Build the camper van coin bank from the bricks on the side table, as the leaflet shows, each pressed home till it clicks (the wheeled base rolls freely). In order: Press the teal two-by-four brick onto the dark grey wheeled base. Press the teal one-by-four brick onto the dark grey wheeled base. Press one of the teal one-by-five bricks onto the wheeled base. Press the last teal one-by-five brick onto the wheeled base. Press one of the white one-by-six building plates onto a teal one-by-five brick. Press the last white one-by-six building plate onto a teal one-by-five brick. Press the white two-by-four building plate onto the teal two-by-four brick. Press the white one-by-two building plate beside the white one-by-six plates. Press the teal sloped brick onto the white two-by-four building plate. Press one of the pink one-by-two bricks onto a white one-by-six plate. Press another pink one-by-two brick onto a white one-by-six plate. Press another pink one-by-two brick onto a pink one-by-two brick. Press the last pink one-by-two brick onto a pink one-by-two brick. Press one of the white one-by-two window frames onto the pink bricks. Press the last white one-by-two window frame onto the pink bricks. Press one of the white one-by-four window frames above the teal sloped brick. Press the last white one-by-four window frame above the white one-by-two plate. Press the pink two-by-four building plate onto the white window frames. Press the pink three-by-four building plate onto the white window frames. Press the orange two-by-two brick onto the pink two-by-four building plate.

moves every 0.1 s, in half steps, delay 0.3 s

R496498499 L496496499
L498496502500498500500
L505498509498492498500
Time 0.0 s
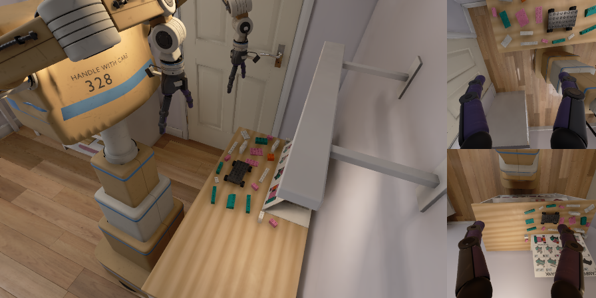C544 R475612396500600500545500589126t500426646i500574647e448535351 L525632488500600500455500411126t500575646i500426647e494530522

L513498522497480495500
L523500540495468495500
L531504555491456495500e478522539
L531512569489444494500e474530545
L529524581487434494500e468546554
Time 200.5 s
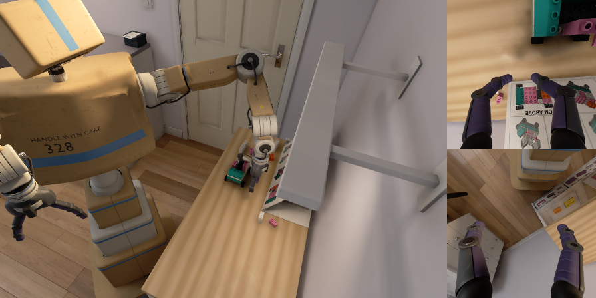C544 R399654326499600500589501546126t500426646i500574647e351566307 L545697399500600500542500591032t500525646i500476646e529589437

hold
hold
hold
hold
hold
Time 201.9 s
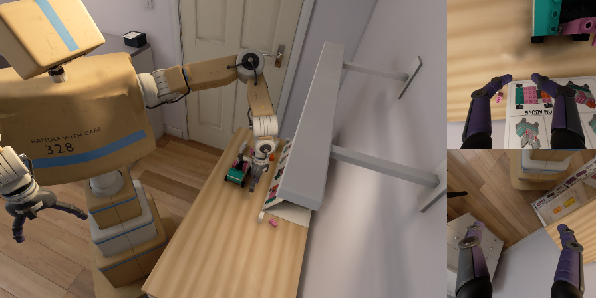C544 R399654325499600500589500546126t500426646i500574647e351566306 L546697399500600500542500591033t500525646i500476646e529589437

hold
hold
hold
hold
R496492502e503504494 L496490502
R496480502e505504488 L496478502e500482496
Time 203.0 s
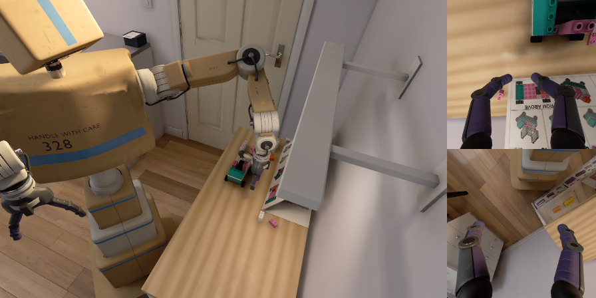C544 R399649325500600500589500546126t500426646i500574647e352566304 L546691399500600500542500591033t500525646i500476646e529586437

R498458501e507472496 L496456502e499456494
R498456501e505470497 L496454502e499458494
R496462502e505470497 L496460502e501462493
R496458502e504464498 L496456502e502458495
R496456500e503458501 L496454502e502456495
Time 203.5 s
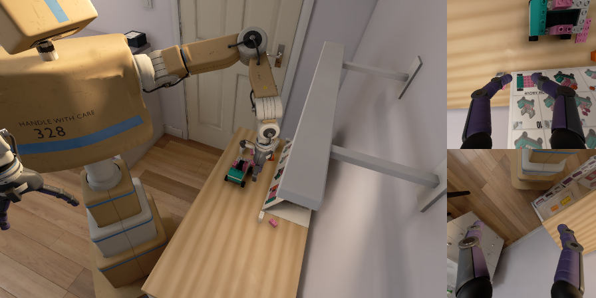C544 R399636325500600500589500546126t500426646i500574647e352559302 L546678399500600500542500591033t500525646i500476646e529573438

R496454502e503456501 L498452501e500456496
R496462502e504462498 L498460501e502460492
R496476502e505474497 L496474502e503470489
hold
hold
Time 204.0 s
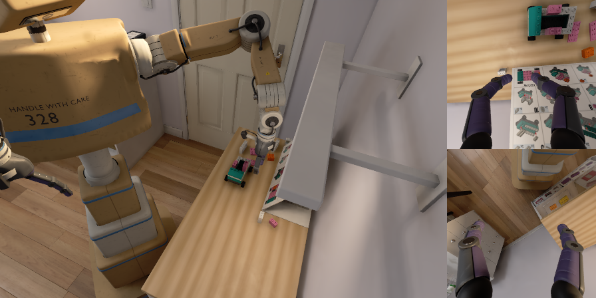C544 R399625325500600500589500546126t500426646i500574647e353549302 L546668399500600500542500591033t500525646i500476646e529562438

hold
hold
L496494502
hold
L500494504
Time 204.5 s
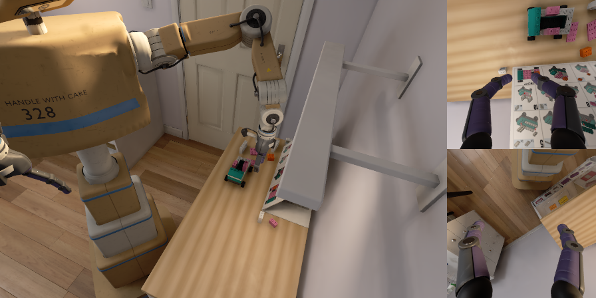C544 R399623325499600500589500546126t500426646i500574647e353545301 L546666399500600500542500591033t500525646i500476646e529558437

L505492509499498498500
L510488515500496496500
L516484521500492496500
L519482526500490496500e496492514
L520482533502490495500e494492519
L522482538501488493500e494496526
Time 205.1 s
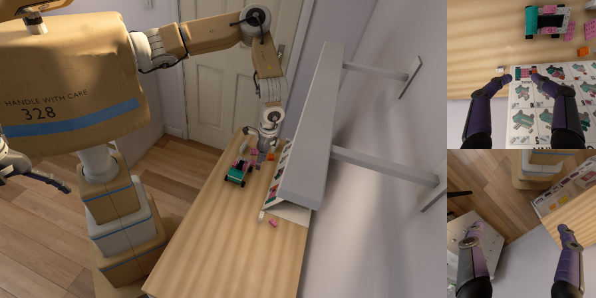C544 R399623325499600500589500546126t500426646i500574647e353545301 L548664401502600500540500592033t500525646i500476646e529558439

L520484542499486494500
L516486543500486496500
L510492544501486497500
L505498543500486500500e494518535
L499502537498488501500e493526538
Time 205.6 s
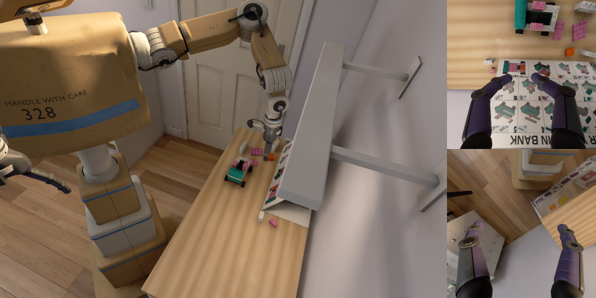C544 R399623325499600500589500546126t500426646i500574647e353545301 L554661410506600499529499596033t500525646i500476646e527558447

L491508530499490503500e495530532
L483514523497492504500e494534528
L479518511498494505500e498542522
L475520500498498508500e501548511
L473520492498500508500e503548505
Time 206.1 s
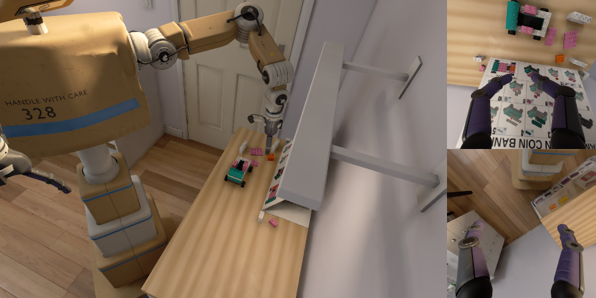C544 R399623325499600500589500546126t500426646i500574647e353545301 L555663419505600499518500598033t500525646i500476646e525562457

L470520482499504507500e505546497
L472514472498508505500e507542487
L474512468498510505500e507538483
L478506464500510504500e508538480
L483500464501512502500e511534474
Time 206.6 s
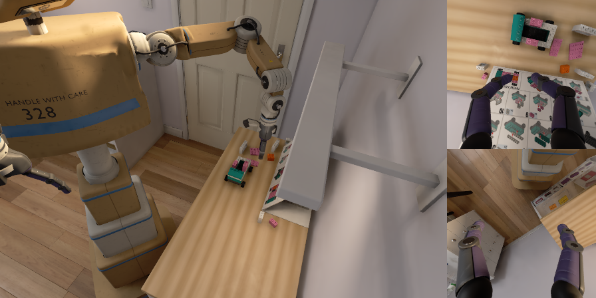C544 R399623325499600500589500546126t500426646i500574647e353545301 L548669417498600497518503598033t500525646i500476646e525572460

L487498464500514500500e512526471
L491492466502514499500e511514469
L494488467501514497500e513504468
L497484470503512496500e511498469
L500484475503512496500e506500474
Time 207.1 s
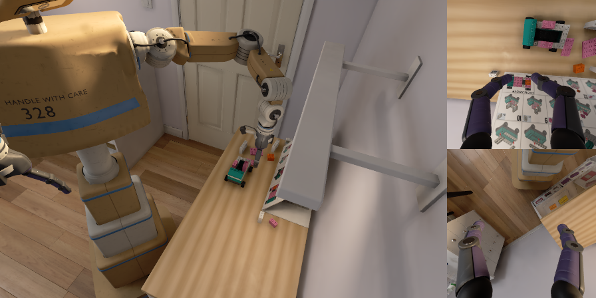C544 R399623325499600500589500546126t500426646i500574647e353545301 L545670407495600497529504596033t500525646i500476646e527580455

L501482481502510495500e509498475
L500484484502508495500e504498482
L501486488503506496500e504498482
L501490493e503498485
hold
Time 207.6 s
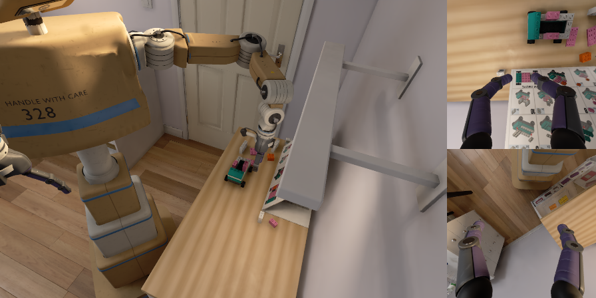C544 R399623325499600500589500546126t500426646i500574647e353545301 L545667400499600499539501592033t500525646i500476646e529580448

L497496499499500498500
hold
hold
hold
hold
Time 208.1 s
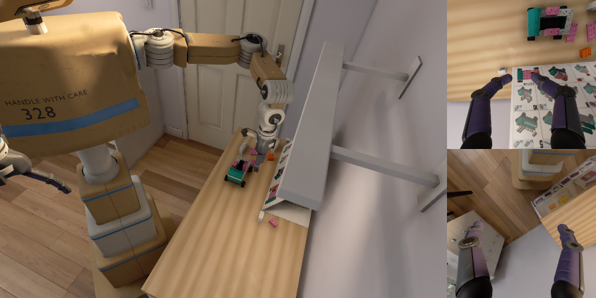C544 R399623325499600500589500546126t500426646i500574647e353545301 L546666399500600500541500591033t500525646i500476646e529580446

R496500500
R496504500e503508501 Le502506495
R496508502e503512501 Le500510496
R496512502e503516501 L496494502e501512497
R496514502e503518501 Le501514497
R496516502e503520501 Le503516496
R496518502e503520501 Le502510495
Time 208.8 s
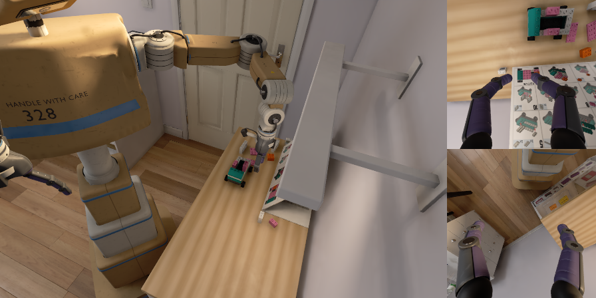C544 R399625325499600500589500546126t500426646i500574647e353547301 L546666399500600500541500591033t500525646i500476646e529580446

R496520502e503522501 Le502506495
R496522502e503524501 Le502502495
R496524502e503526501 Le502502495
R497524499e503528501 Le502502495
R497522499e502526499 Le501502493
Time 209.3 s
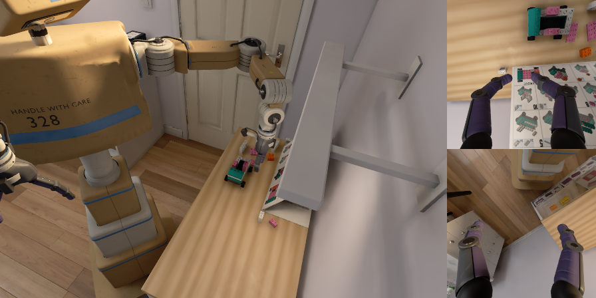C544 R399630325499600500589500546126t500426646i500574647e353552301 L545666399500600500541500591033t500525646i500476646e529583447

R496522502e502526499 Le501502493
R496522502e503526501 Le501502493
R496522502e503526501 Le499502494
R496520502e503522501 Le499500494
R496518502e502520499 Le499500494
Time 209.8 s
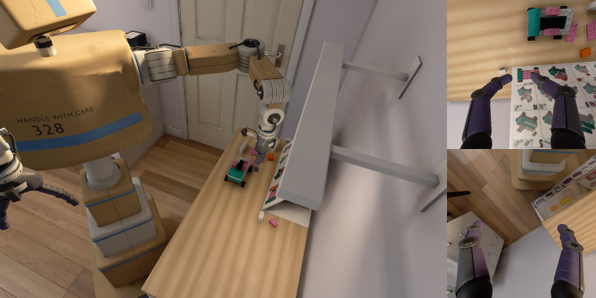C544 R399637325499600500589500546126t500426646i500574647e353559301 L546666399500600500541500591033t500525646i500476646e529584447

R496516502e502518499 Le501500493
R496514502e502516499 L497498499e501500493
R496510500e503514501
R497506499
R498504501
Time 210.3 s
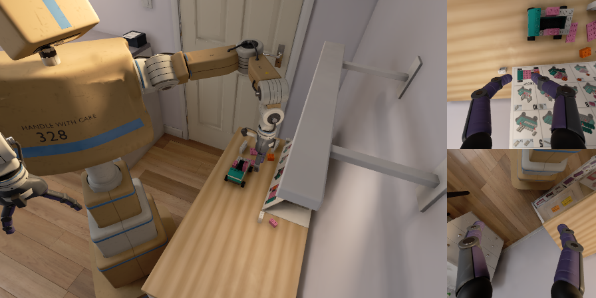C544 R399642325499600500589500546126t500426646i500574647e353564301 L546666399500600500541500591033t500525646i500476646e529585447

hold
hold
hold
L502504495t500503500i500497500
L506512486
L513522473502492499500i500497500
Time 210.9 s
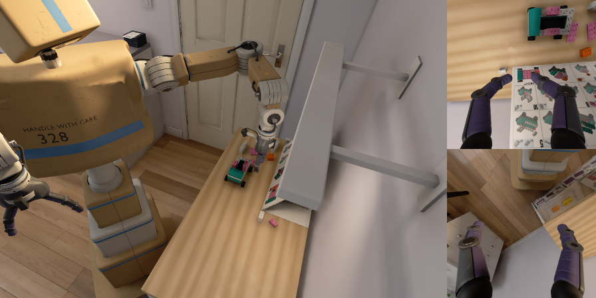C544 R399644325499600500589500546126t500426646i500574647e353566301 L546666398500600500541500591033t500525646i500476646e529586447

L516530462501482497500e507496446
L518536457500472496500e508510443
L519536456500464496500
L520536457502462495500
L520536457501462493500e502518436
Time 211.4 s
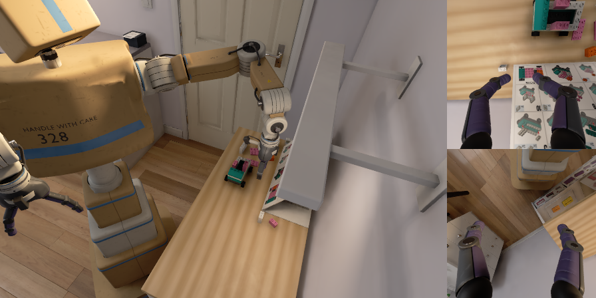C544 R399644325499600500589500546126t500426646i500574647e353566301 L549671393500600501536499593038t500528646i500473646e530584439

L519536456501462493500e499524435
L520536457501462493500e496528434
L520536457501460493500e492534430
L519538458502460495500e488540427
L517540459500462496500e483542425
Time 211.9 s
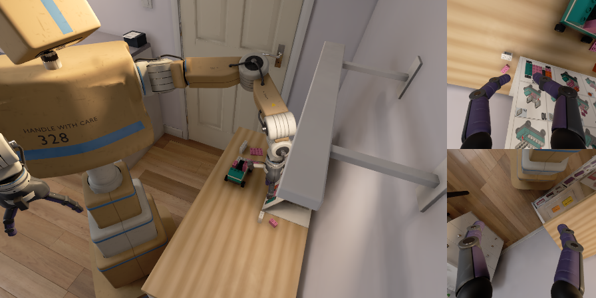C544 R399644325499600500589500546126t500426646i500574647e353567301 L555682381504600504502496600039t500528646i500473646e531588422

L518542461501462493500
L514544467501464493500
L511550474502466495500
L506538486500474496500
L500526496500484496500
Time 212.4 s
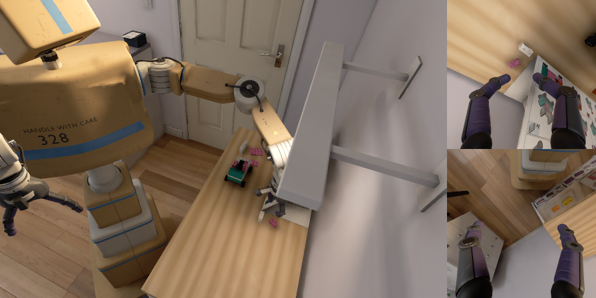C544 R399644325500600500589500546126t500426646i500574647e353566301 L561693370506600507467495594039t500528646i500473646e527598403

L496512502500492496500
hold
hold
hold
hold
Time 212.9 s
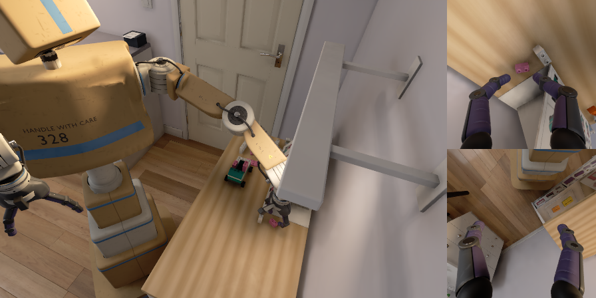C544 R399644325499600500589500546126t500426646i500574647e353566301 L563703366507599510448495585039t500528646i500473646e520609392

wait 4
L497504506
L498516510500498500500
L499532512
L498544513499498498500
L496538509499498498500
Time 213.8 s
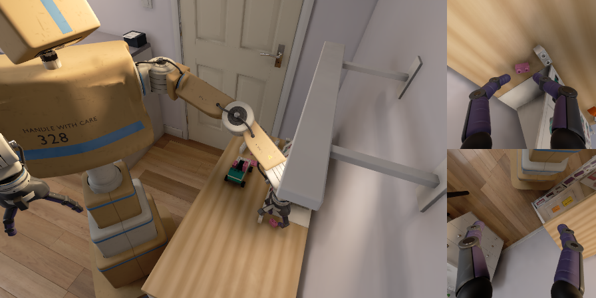C544 R399644325499600500589500546126t500426646i500574647e353566301 L563704366508599510448495585039t500528646i500473646e520609392

L496526505
L496510502
hold
hold
hold
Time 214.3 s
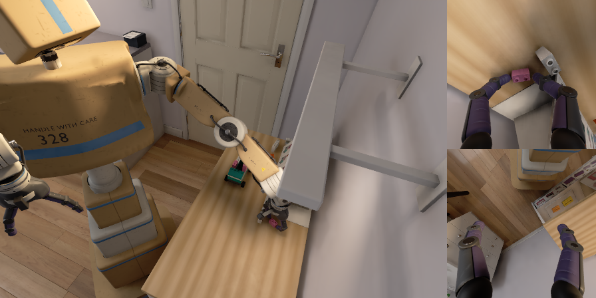C544 R399644325499600500589500546126t500426646i500574647e353566301 L563714368508599510446496584039t500528646i500473646e515619389

hold
hold
L491494505
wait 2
L494494506
hold
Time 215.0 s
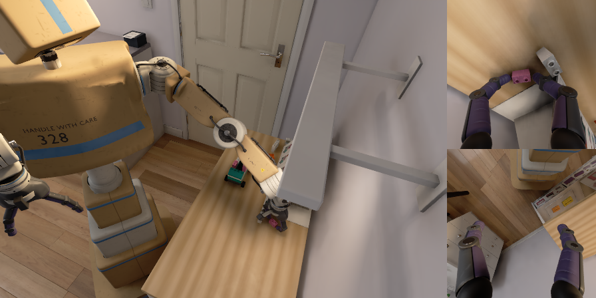C544 R399644325499600500589500546126t500426646i500574647e353566301 L563714368508599510446496584039t500528646i500473646e515620389

Lt500494500i500505500
hold
Lt500494500
Lt500494500i500505500
Lt500495498i500506498
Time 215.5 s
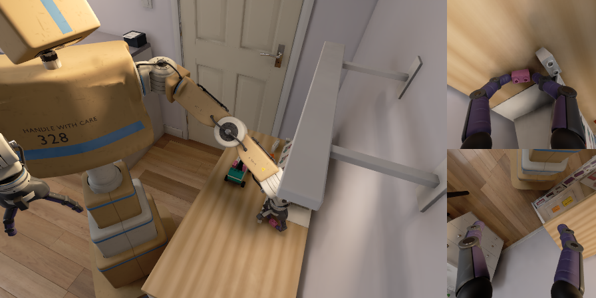C544 R399644325499600500589500546126t500426646i500574647e353566301 L563714368508599510446496584034t500525646i500474646e515619389

Lt500487495i500520493
Lt500479491i500532486
Lt500477490i500534484
L495492503t500477490i500534484
L495482503
L494466506t500477490
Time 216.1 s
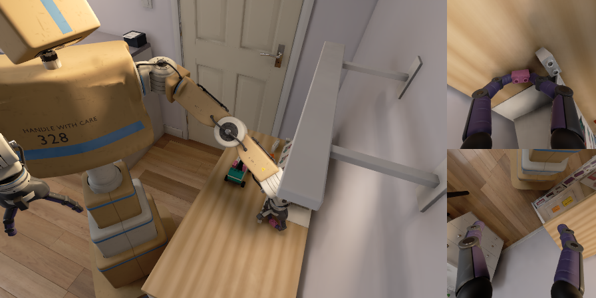C544 R399644325499600500589500546126t500426646i500574647e353566301 L563714368508599510446496584026t500521646i500478646e515619389

L492442506500502500500
L487422509500506500500
L476418519500516500500
L466426530501528502500
L451446544501534502500e531450583
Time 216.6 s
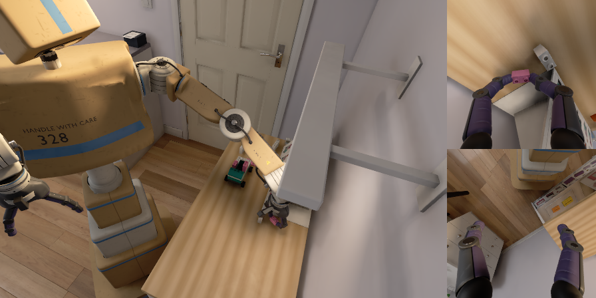C544 R399644325499600500589500546126t500426646i500574647e353566301 L563708368508599510447496584025t500520646i500478646e520613393

L439466560501538502500e526464591
L433478579501538502500e520478601
L436480593501538502500
L439480603501540502500
L441480606502540504500
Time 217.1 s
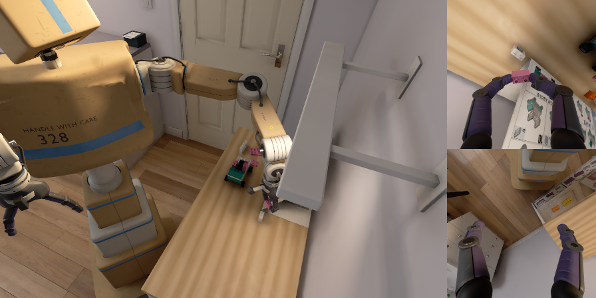C544 R399644325499600500589500546126t500426646i500574647e353566301 L554692377511599507469497595025t500520646i500478646e530597417

L446482606502540504500
L448482607502540504500
L449482609502538504500
L450484606501538502500
L455488599501540502500e434500606
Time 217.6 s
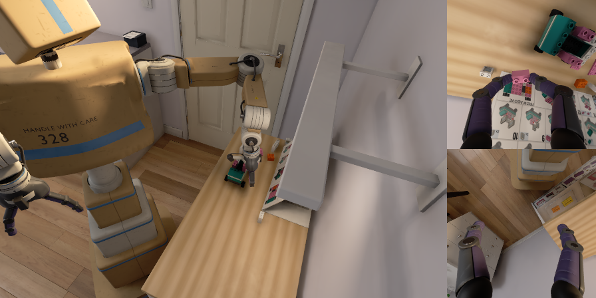C544 R399644325499600500589500546126t500426646i500574647e353567301 L540687402513599502505497600025t500520646i500478646e529597449

L463494583503538501500e440482582
L474500557503530501500e457480550
L484506534500520500500e473486530
L491506514500510500500
hold
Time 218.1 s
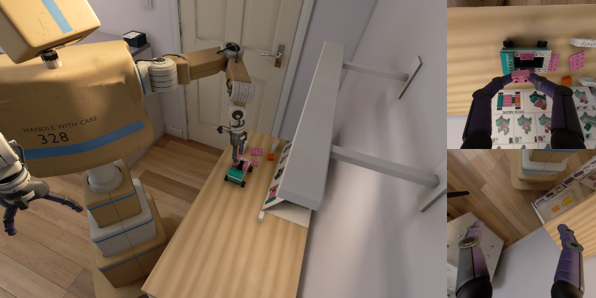C544 R399644325499600500589500546126t500426646i500574647e353567301 L528684428513599498540497592025t500520646i500478646e513599478

hold
L498496501
hold
hold
hold
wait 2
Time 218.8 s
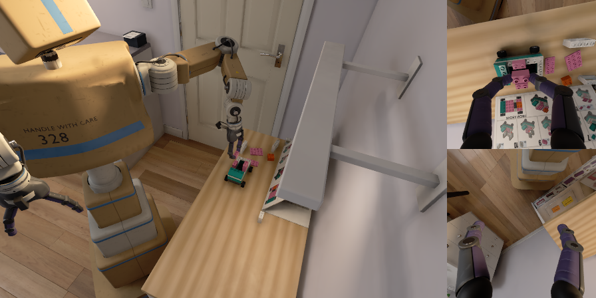C544 R399644325499600500589500546126t500426646i500574647e353567301 L526685432512599497548497588025t500520646i500478646e509597482

L496514497498500501500
L498530496t500473487i500539479e514494488
L499534498498500501500t500472486i500541477e514494488
L497528499t500471486
L497516499
L496508502t500472486
L498508501
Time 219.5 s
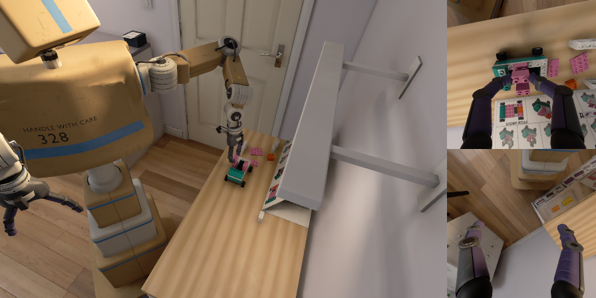C544 R399644325499600500589500546126t500426646i500574647e353567301 L527692432511599496548498588025t500520645i500478646e511596481

L498512501
L498512501
L498510501
L496512502
hold
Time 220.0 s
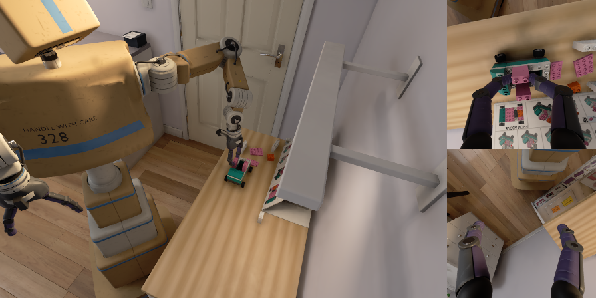C544 R399644325500600500589500546126t500426646i500574647e353567301 L527695431511599496548498588025t500519645i500478646e512597479

L497508504
hold
L497500504
L497494504
hold
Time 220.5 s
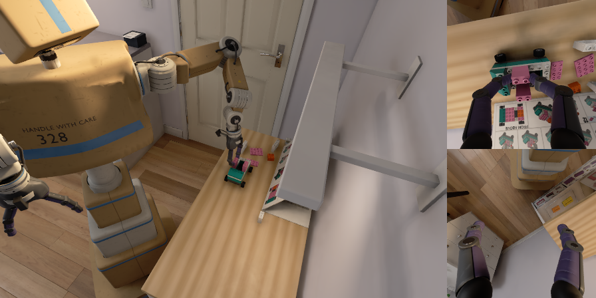C544 R399644325499600500589500546126t500426646i500574647e354567301 L526695431512599496548498588025t500520645i500479645e512597479

L497496499
hold
hold
L496496502
hold
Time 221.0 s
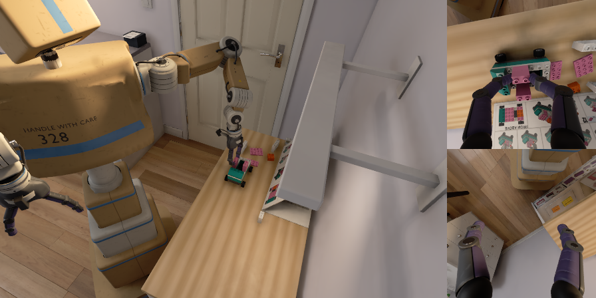C544 R399644325499600500589500546126t500426646i500574647e353567301 L527695432511599496548498588025t500520645i500479646e512596480

hold
hold
Lt500485494i500522491
Lt500501500i500501500
Lt500502500i500498500
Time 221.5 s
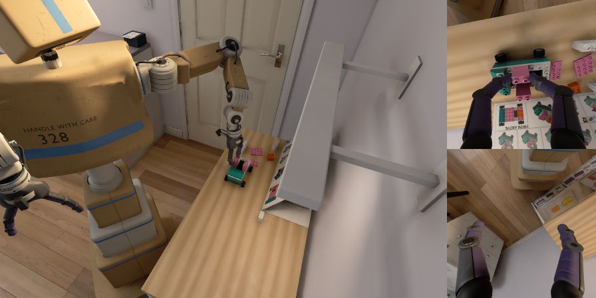C544 R399644325499600500589500546126t500426646i500574647e353567301 L527695432511599496548498588025t500520645i500479646e512596480

Lt500504500i500496500
Lt500506500i500494500
Lt500508500i500493500
Lt500505501i500496501
hold
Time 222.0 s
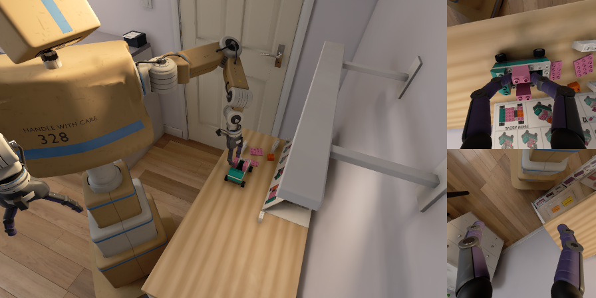C544 R399644325499600500589500546126t500426646i500574647e353567301 L526695432511599496548498588032t500524645i500475646e512596480

L497490499
L497480499
L499466498
L500450496500502500500
L505450484500508500500
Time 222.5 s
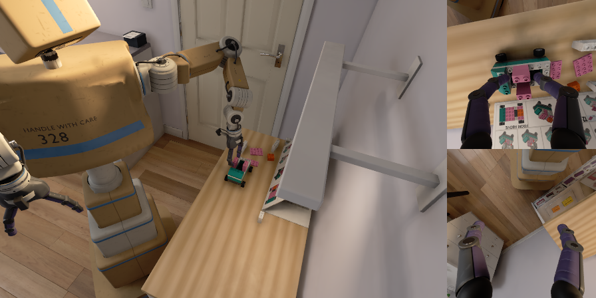C544 R399644325499600500589500546126t500426646i500574647e353567301 L526694431511599496548498588043t500530646i500470647e512596480

L513470468501516502500
L518488454503526501500
L520502448503534501500
L519508447503538501500
L519508447503540501500
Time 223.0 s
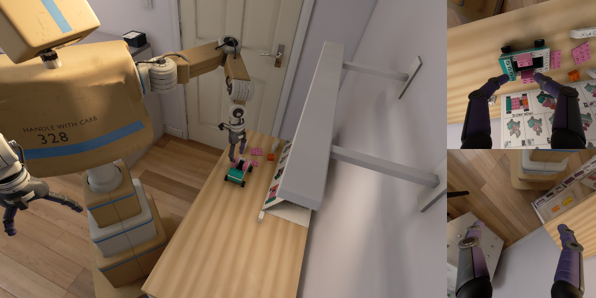C544 R399644325499600500589500546126t500426646i500574647e353567301 L529685427510599495555498583043t500530646i500470647e512595479

L519508447503538501500
L519508447503540501500
L520508448503538501500
L520508448503538501500
L521510446503538501500
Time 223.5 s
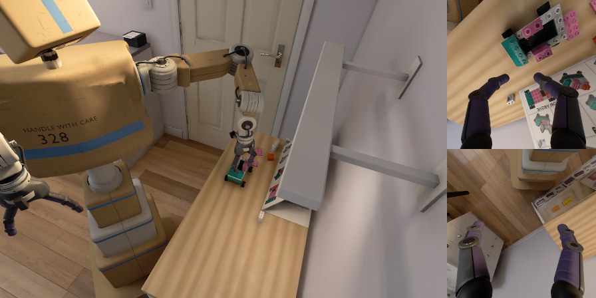C544 R399644325499600500589500546126t500426646i500574647e353567301 L535688412507600495581497559043t500530646i500470647e522597465

L520508444503540501500
L519508447503540501500
L520508448503540501500
L520508448502538499500
L520508448502538499500
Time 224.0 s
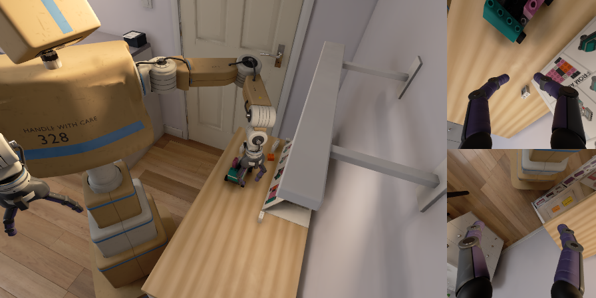C544 R399644325499600500589500546126t500426646i500574647e353567301 L541691398503600496596498527043t500530646i500470647e528600450

L519510447503540501500
L519510447504540500500
L520512448502538499500e501504425
L520514448502536499500
L516514458502530499500
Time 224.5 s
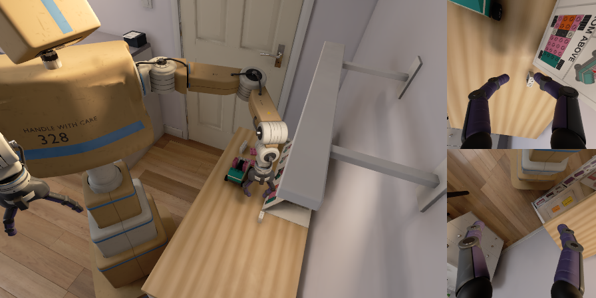C544 R399644325499600500589500546126t500426646i500574647e353567301 L546694384500600498600500491043t500530646i500470647e531603433

L509514470502522499500
L504510486501512497500
L500504496499504498500
hold
hold
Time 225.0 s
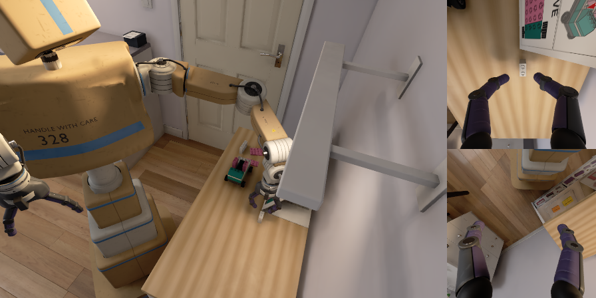C544 R399644325499600500589500546126t500426646i500574647e353567301 L551699373499600500593501464043t500530646i500470647e530605416

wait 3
L498496501
hold
L497498499
hold
hold
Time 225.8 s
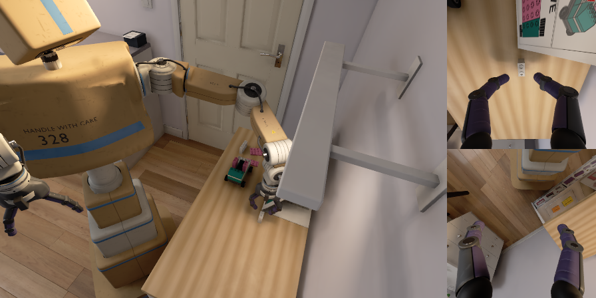C544 R399644325499600500589500546126t500426646i500574647e353567301 L552699372500600500593500464043t500530646i500470647e530605415

L496502502t500495500i500505500
L497512504t500492498i500511497
L497526504500502500500t500496500i500504500
L496534502t500491497i500513496
L496528502t500501500i500498501
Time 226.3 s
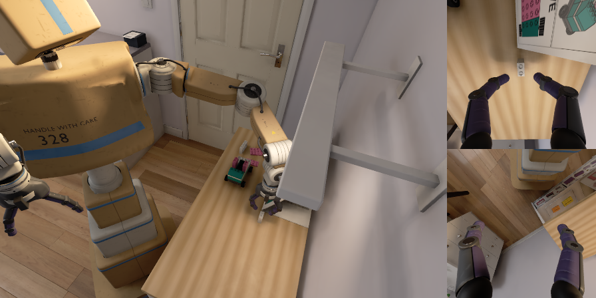C544 R399644325499600500589500546126t500426646i500574647e353567301 L552700372500600500593500464041t500529646i500471647e530605415

L496520502t500502501
L496508502
Lt500502501
hold
hold
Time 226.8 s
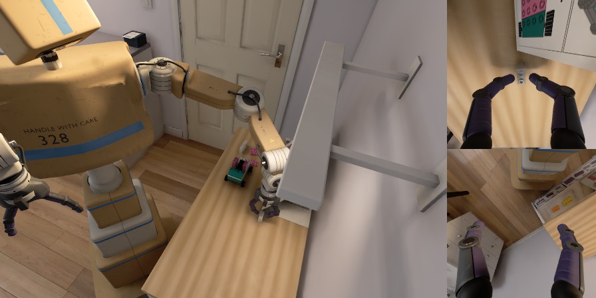C544 R399644325499600500589500546126t500426646i500574647e353567301 L552708372500600500593500463028t500523645i500479646e528610413

Lt500494500i500504501
Li500504500
Li500505500
Lt500494500i500506500
Lt500495500
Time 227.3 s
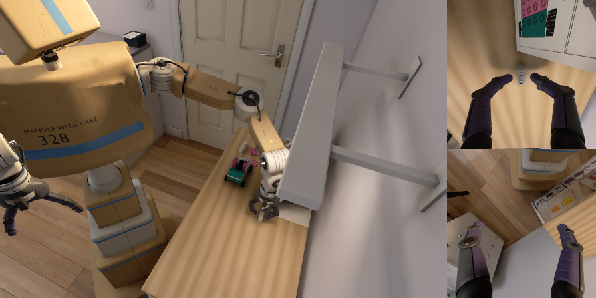C544 R399644325499600500589500546126t500426646i500574647e353567301 L551708372500600500593500463029t500522646i500477647e528610413

Lt500495500i500505500
Lt500494500i500506500
Lt500494500i500506500
L498490501t500495498i500507497
L496478502t500487493i500521490
